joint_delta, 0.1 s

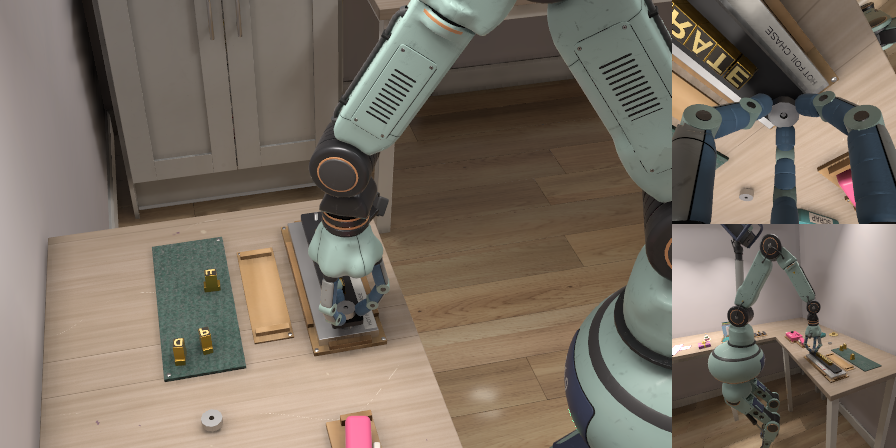R joints 8 20 124 3 28 -135, 370 -56 58, 0 1 -100, -56 83 1, 22, tips 0 -20 147, 17 10 146, -15 10 147. Torso joints 263. Base. Camera 320 775 922, 6 -76 -65, -100 -7 0

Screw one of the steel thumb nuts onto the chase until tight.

R501500501501498745482t500519491i479489488m519486486 B500500500
